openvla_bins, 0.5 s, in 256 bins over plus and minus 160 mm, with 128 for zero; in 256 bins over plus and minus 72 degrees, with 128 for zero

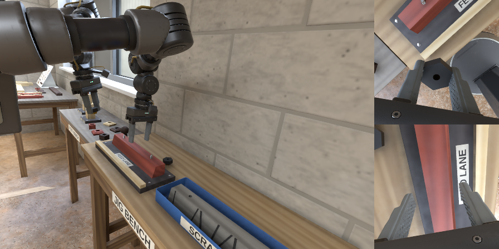R -184 54 784, -17 96 22, -67 5 -74, 60. L -371 -61 807, 10 93 34, -25 36 -90, 34. Camera 392, 9 -95 -29

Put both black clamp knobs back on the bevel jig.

193 137 114 154 83 89 140 128 128 128 128 128 128 55
